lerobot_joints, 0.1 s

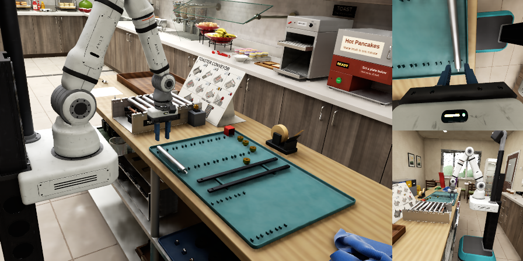R joints -7 20 140 -1 21 96, 392 40 79, 0 0 -100, -100 -2 0, 32. Torso joints 582. Base. Camera -152 -1054 635, 50 77 -39, 85 -52 6
{"j1.pos": -6.9, "j2.pos": 19.7, "j3.pos": 139.9, "j4.pos": -0.5, "j5.pos": 20.6, "j6.pos": 96.1, "grip.pos": 29, "t1.pos": 582.3, "forward.pos": 0.0, "left.pos": 0.0, "turn_left.pos": 0.0}

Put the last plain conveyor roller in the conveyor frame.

{"j1.pos": -4.9, "j2.pos": 20.5, "j3.pos": 139.8, "j4.pos": -0.6, "j5.pos": 19.9, "j6.pos": 94.1, "grip.pos": 29, "t1.pos": 582.3, "forward.pos": 0.1, "left.pos": 0.0, "turn_left.pos": 0.0}
